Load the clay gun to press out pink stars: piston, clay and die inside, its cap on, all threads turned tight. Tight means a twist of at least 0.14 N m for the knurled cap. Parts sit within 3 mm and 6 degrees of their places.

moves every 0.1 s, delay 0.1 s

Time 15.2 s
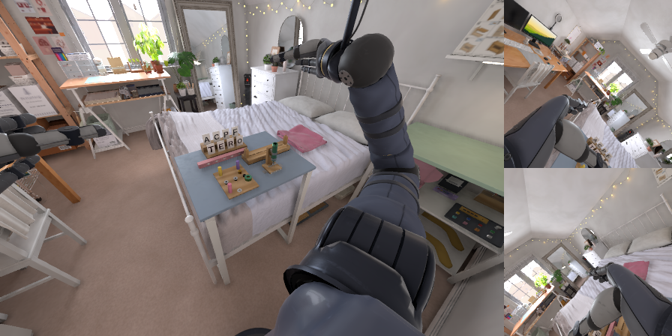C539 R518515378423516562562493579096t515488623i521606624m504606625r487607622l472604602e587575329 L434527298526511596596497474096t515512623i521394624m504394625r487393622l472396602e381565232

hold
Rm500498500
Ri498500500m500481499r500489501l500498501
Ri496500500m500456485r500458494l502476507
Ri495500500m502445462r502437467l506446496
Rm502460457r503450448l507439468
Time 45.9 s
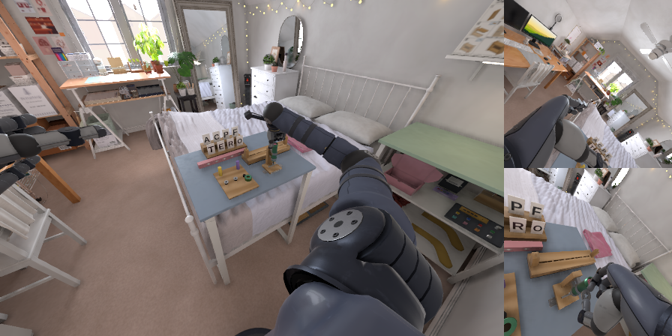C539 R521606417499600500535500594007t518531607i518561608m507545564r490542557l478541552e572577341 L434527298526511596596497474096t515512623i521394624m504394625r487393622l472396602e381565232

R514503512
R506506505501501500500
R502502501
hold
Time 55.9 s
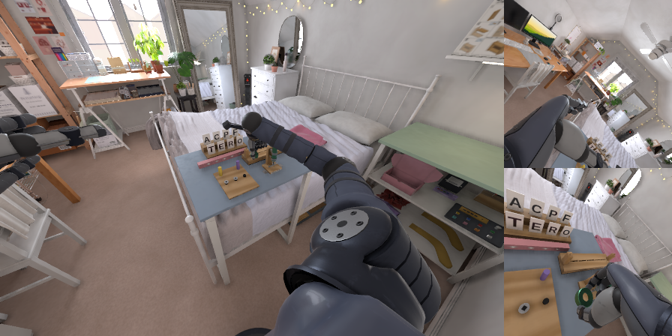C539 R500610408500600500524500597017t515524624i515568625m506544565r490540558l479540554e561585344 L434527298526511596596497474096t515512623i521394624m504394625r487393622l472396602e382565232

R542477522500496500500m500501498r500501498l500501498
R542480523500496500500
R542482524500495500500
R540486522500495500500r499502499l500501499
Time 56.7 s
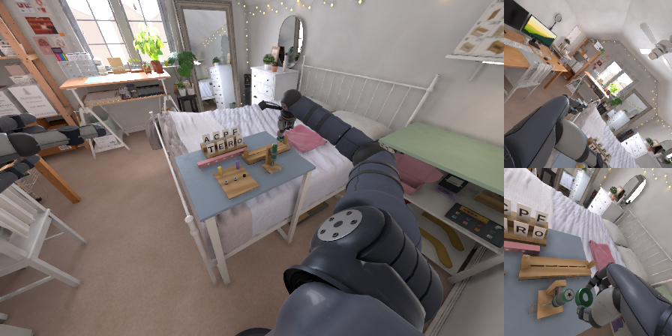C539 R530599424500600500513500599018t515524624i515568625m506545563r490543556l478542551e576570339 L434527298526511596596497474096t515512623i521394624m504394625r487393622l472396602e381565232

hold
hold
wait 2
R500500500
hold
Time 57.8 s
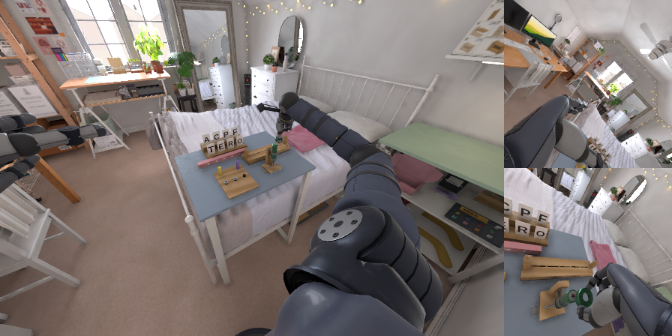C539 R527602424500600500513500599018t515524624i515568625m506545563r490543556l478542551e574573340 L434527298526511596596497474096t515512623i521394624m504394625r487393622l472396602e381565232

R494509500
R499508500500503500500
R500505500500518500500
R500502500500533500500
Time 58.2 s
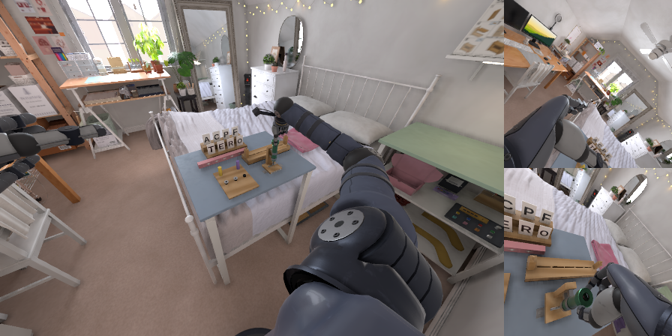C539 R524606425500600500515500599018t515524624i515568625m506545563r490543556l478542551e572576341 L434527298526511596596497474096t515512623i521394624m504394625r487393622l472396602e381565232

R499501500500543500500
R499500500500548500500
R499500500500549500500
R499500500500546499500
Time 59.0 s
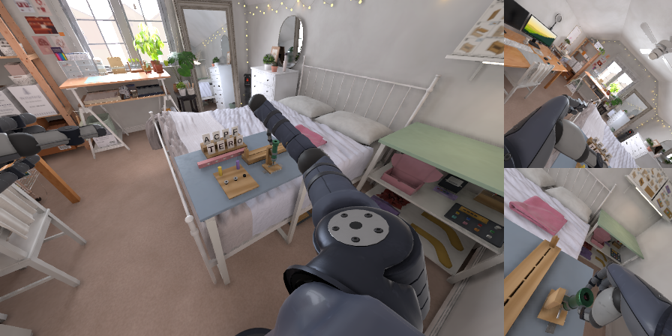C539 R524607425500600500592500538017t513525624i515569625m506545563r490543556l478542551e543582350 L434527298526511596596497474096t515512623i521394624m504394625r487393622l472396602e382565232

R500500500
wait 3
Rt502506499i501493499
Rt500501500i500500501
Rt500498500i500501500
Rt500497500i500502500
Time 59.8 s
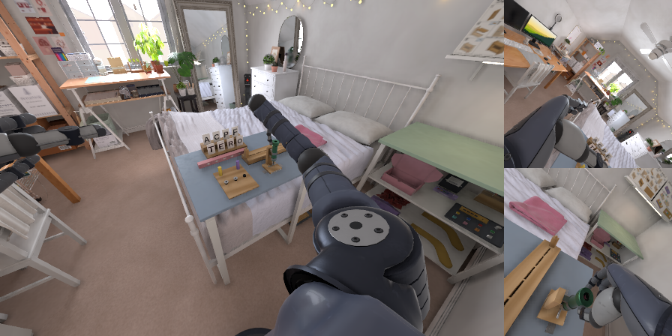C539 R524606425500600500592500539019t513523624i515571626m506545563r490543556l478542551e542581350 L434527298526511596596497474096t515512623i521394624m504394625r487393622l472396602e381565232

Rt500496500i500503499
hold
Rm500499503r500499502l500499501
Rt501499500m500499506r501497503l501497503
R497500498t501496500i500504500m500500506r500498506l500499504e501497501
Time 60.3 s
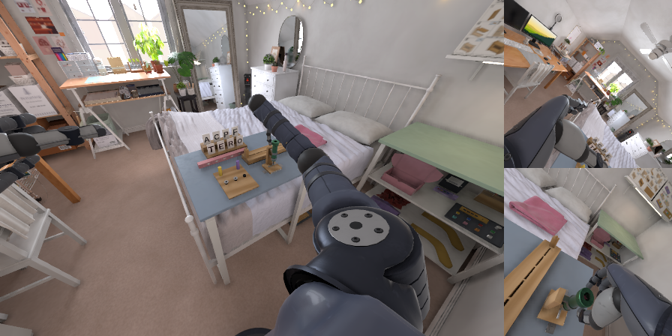C539 R524607425500600500592500538024t513520624i515574625m506545564r490543556l478542551e542581350 L434527298526511596596497474096t515512623i521394624m504394625r487393622l472396602e381565232

R492500495t501496500m500500506r500499504l501499503e501497501
R491498492m500500505l501499505e508489502
R494499488t501498500r500500502e519482501
R496500485m500500502r500500502l500500504e521481500
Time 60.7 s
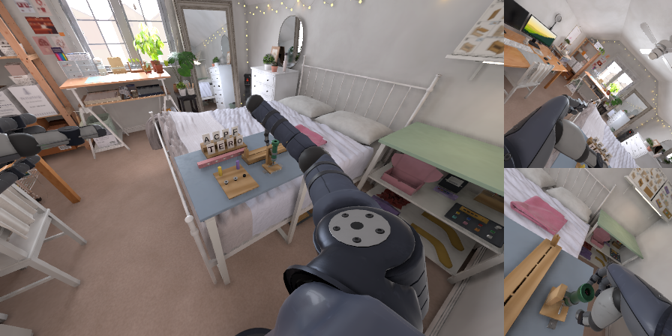C539 R521607423500600500592500538031t514516624i515582625m506544572r490540561l478539556e544579350 L434527298526511596596497474096t515512623i521394624m504394625r487393622l472396602e381565232

R493500485i501494500r500500502l500500502e514485500
R489499488i501493500r500500502e505489501
R485500493i501492500m500500501r500500502e498491502
R483500499i501492500r500500502e491493503
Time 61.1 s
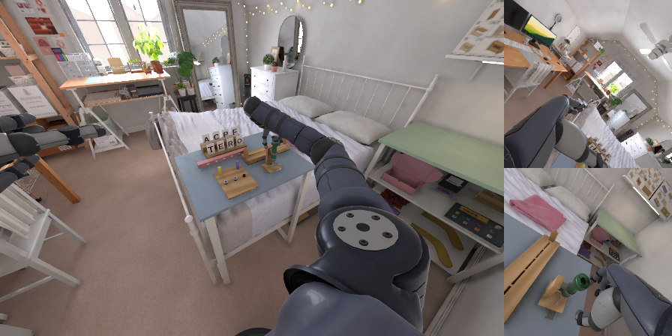C539 R519607417500600500592500538033t515515624i514583625m506544574r490540564l478539559e550572351 L434527298526511596596497474096t515512623i521394624m504394625r487393622l472396602e381565232

R483499504i502492500
R485500510
R490502514i502498500
R496501516
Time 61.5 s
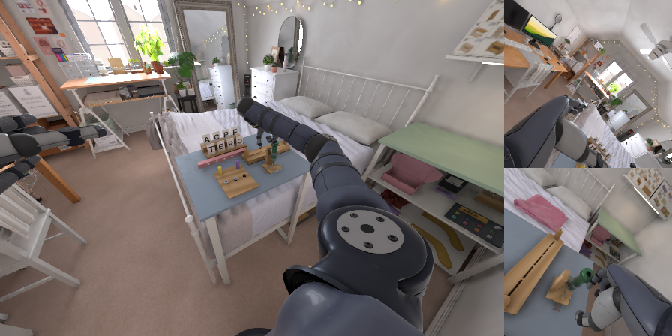C539 R513607418500600500593500538028t515515624i515573625m506544574r490540566l478539560e545571352 L434527298526511596596497474096t515512623i521394624m504394625r487393622l472396602e381565233

R502501515i501503500
R508500513i500505501
R512500510i500506501
R515500507i499508501
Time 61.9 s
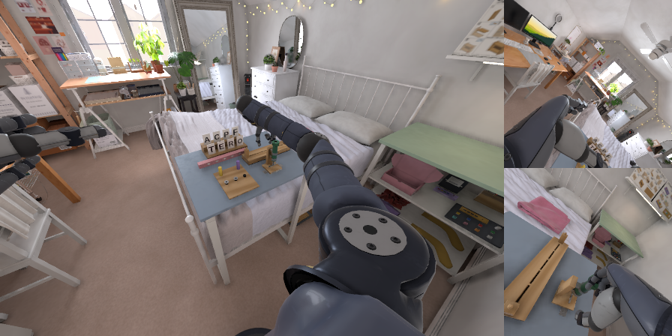C539 R512607424500600500592500539027t515515624i517571625m506544574r490540566l478539560e540570353 L434527298526511596596497474096t515512623i521394624m504394625r487393622l472396602e382565232

R518500502i498510500
R520500496500501500500i498511500
R519500490i498512500
R514499484i496508500
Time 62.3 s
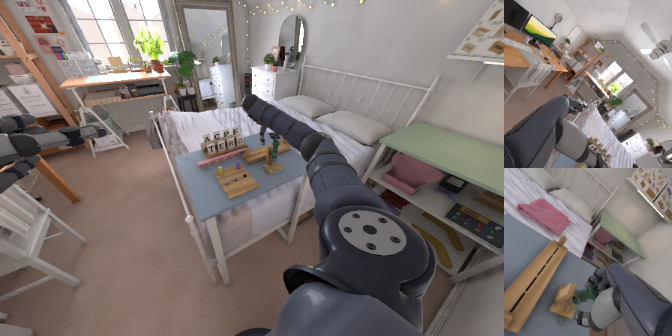C539 R518607426500600500592500539030t515515624i518576625m506544574r490540566l478539560e544570351 L434527298526511596596497474096t515512623i521394624m504394625r487393622l472396602e382565231

R505499483i497501500
R497500485i499497500
R492501487i500495500
R489500491i501495500
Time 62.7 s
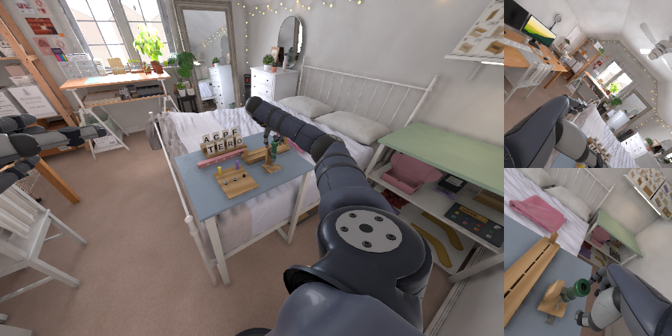C539 R520607420500600500592500538034t515515624i514584625m506544574r490540566l478539560e550571351 L434527298526511596596497474096t515512623i521394624m504394625r487393622l472396602e381565232

R486500494i501493500
R483500497i502492500
R482500503i502491500
R484500510i503492500
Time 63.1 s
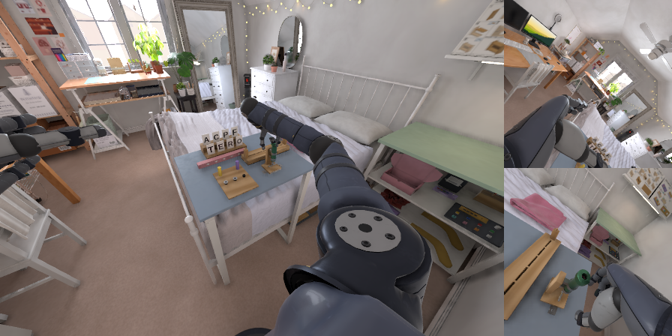C539 R516607417500600500593500538033t515515624i513582625m506544574r490540566l478539560e548572351 L434527298526511596596497474096t515512623i521394624m504394625r487393622l472396602e381565232

R489501515
R497502516
R503501515i501502500
R507500512i500505500
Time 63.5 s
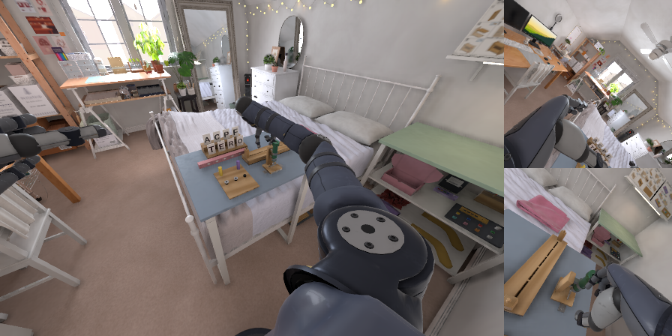C539 R512607421500600500592500538028t515515624i516572625m506544574r490540566l478539560e542571352 L434527298526511596596497474096t515512623i521394624m504394625r487393622l472396602e382565232

R511500510i499506500
R515500507i499508501
R519500502i498510501
R520500496i498511501
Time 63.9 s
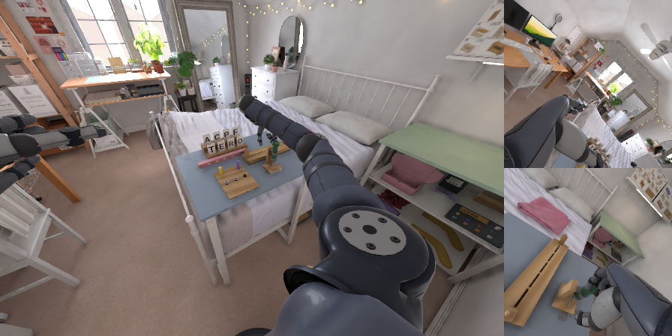C539 R515607426500600500592500539027t515515624i517571625m506544574r490540566l478539560e541570352 L434527298526511596596497474096t515512623i521394624m504394625r487393622l472396602e382565232

R518500490i497512500
R514500484i496508500e521499496
R505499483i497501499
R497499485i499497500
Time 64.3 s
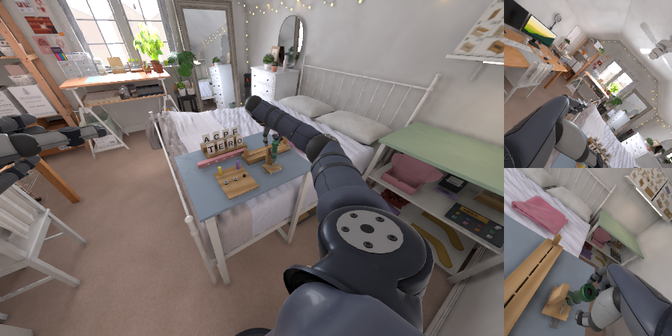C539 R521608423500600500592500539034t515515624i515584625m506544574r490540566l478539560e548570351 L434527298526511596596497474096t515512623i521394624m504394625r487393622l472396602e381565232

R492501487i501495500
R489501490i501495500
R486500493i501494500
R483499498i501492500
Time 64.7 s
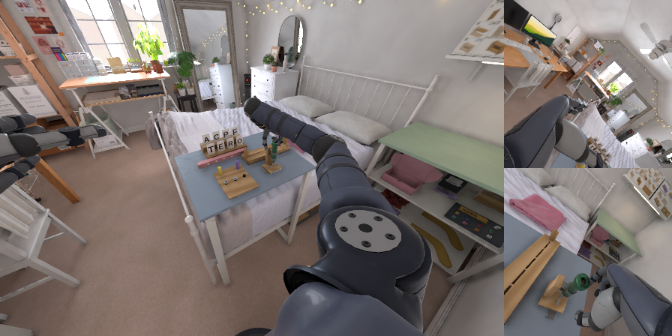C539 R519608417500600500593500538034t515515624i514584625m506544574r490540566l478539560e551571350 L434527298526511596596497474096t515512623i521394624m504394625r487393622l472396602e381565232

R482499503i502492500
R484500509i503492500
R489501515i503496500
R497502516
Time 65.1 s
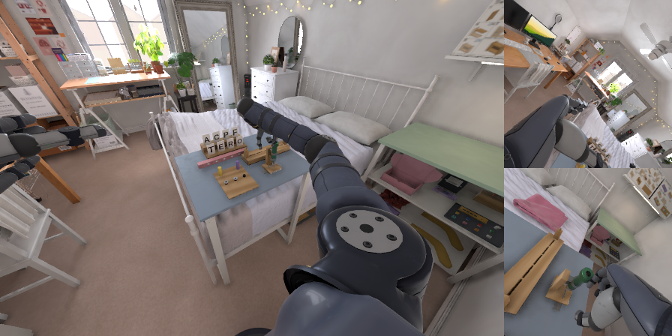C539 R513607418500600500593500538029t515515624i514575625m506544574r490540566l478539560e545572352 L434527298526511596596497474096t515512623i521394624m504394625r487393622l472396602e382565233

R503501516i501502501
R507500513i500504501
R511500510i499507501
R515501507i499508500
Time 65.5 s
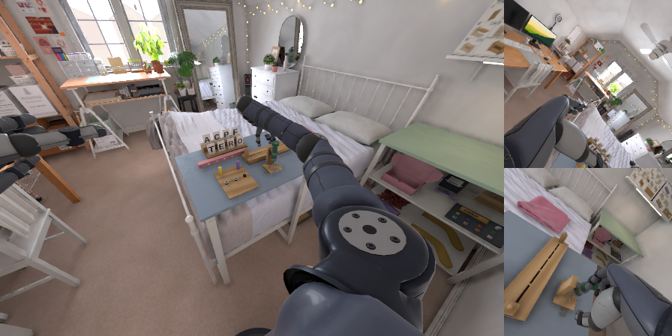C539 R512608424500600500592500538027t515515624i517571625m506544574r490540566l478539560e540571353 L434527298526511596596497474096t515512623i521394624m504394625r487393622l472396602e382565232

R518501502i498510500
R520500496i498511500
R519500489i497512500
R515499484i497508500
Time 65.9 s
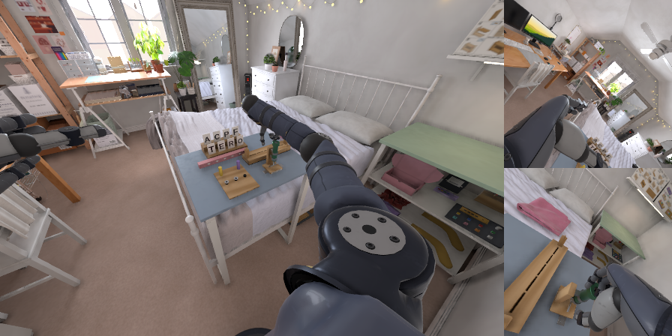C539 R518608426500600500592500539030t515515624i518576625m506544574r490540566l478539560e544570351 L434527298526511596596497474096t515512623i521394624m504394625r487393622l472396602e382565231

R505498483i497501500
R497500485i499496500
R491501487i500495500
R489501490i501495500e499499501
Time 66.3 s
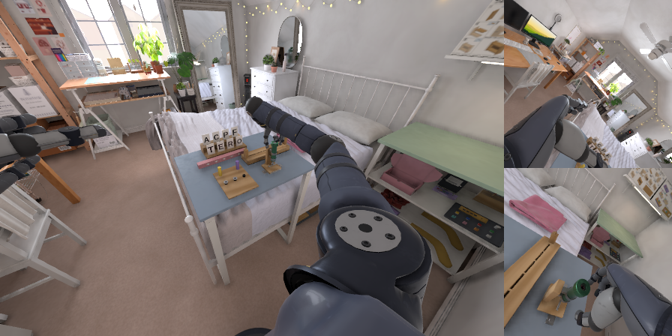C539 R521608420500600500592500538034t515515624i514583625m506544574r490540566l478539560e550571351 L434527298526511596596497474096t515512623i521394624m504394625r487393622l472396602e381565232

R486500494i501494500e493499502
R483499498i502493500e488499503
R482500503i502492500
R484500509i503492500
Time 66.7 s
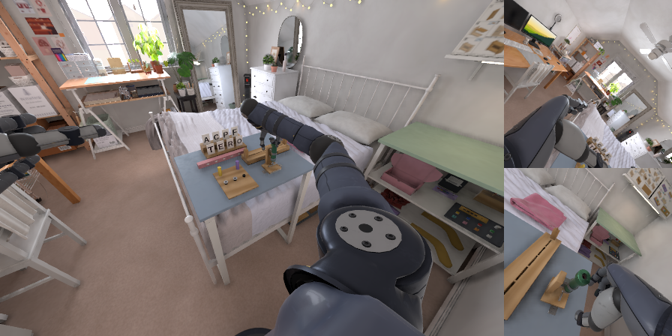C539 R516608417500600500593500538033t515515624i513582625m506544574r490540566l478539560e548571351 L434527298526511596596497474096t515512623i521394624m504394625r487393622l472396602e381565232

R489501515i503496500
R497502516
R503501515i501502500
R508500513i500505501
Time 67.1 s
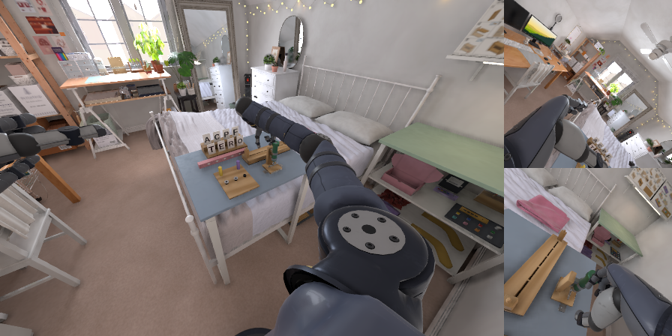C539 R512608421500600500592500538028t515515624i516572625m506544574r490540566l478539560e542571352 L434527298526511596596497474096t515512623i521394624m504394625r487393622l472396602e382565232

R511500511i500507501
R515500507i499508501
R519501502i498509501
R519501496i498510500
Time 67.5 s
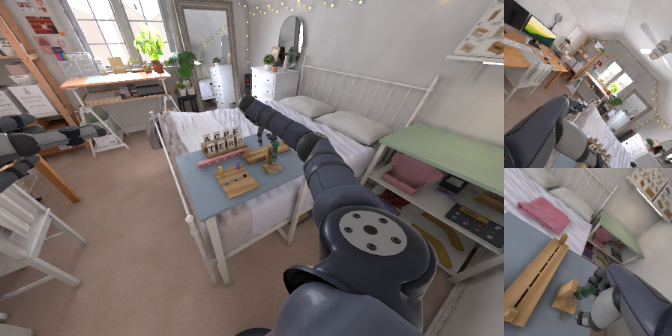C539 R515608426500600500592500539028t515515624i517572625m506544574r490540566l478539560e541570352 L434527298526511596596497474096t515512623i521394624m504394625r487393622l472396602e382565232

R518500489i498510500
R516499489t500501500i496504499
R513497497i497498500
R509498503i499496500
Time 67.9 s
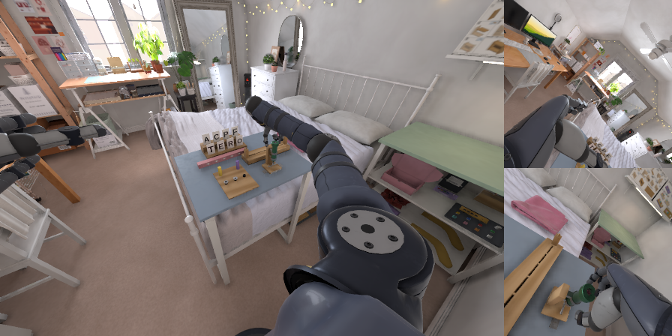C539 R521608424500600500592500539033t515515624i516583625m506544574r490540566l478539560e548570351 L434527298526511596596497474096t515512623i521394624m504394625r487393622l472396602e381565232

Ri501495500
Ri501496500
R500500500
hold
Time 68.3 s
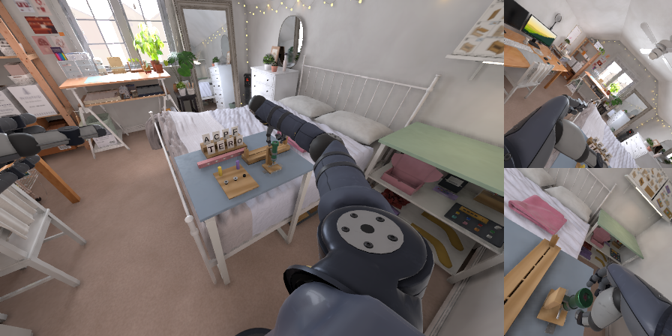C539 R524608425500600500592500538030t515516624i515578625m506544574r490540566l478539560e549570351 L434527298526511596596497474096t515512623i521394624m504394625r487393622l472396602e382565232

hold
hold
R500500500500479500500t500502500i500497500
R500500500500457500500t500507499i500492499m500500498r500500499l501501499
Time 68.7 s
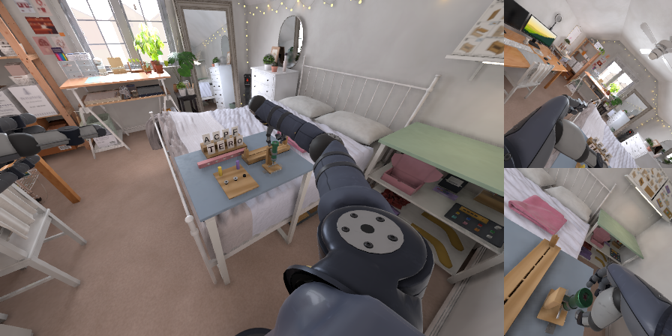C539 R524608425500600500592500538029t515516624i515577625m506544574r490540566l478539560e549570351 L434527298526511596596497474096t515512623i521394624m504394625r487393622l472396602e381565232

R502499499500450500500t500502500i500497500m500500499r501500500l501500500
R501499499500449501500t500499500i500502500m500500501r500500501
R500500500500448501500m500500501r500500501
R499500500500449500500
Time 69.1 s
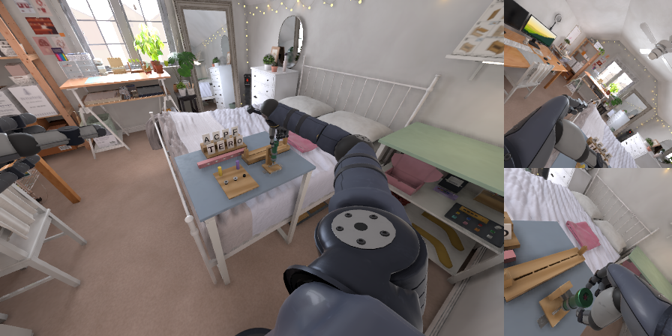C539 R524608425500600499547500588025t515519624i515574625m506544574r491540566l479539559e568568345 L434527298526511596596497474096t515512623i521394624m504394625r487393622l472396602e381565232

R500499500500452500500
R500499500500454501500t500502500i500499500
R500499500501456502500t500505500i500495500
R501499501501458501500
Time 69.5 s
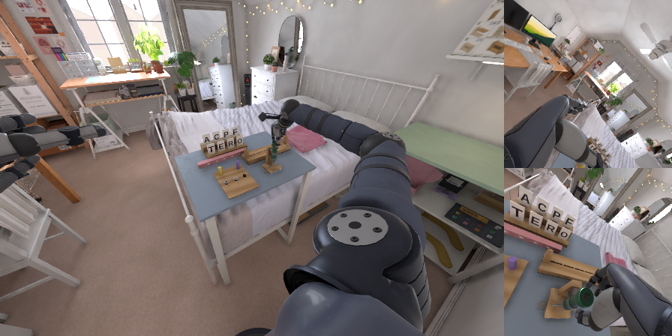C539 R524608425501600499476502597027t515518624i515576625m506544574r490540566l479539560e579563338 L434527298526511596596497474096t515512623i521394624m504394625r487393622l472396602e381565232

R501499501501464501500t500504500i500495500
R499499501501479501500t500503500i500495500
Rt500503500
Rt500499500i500495500
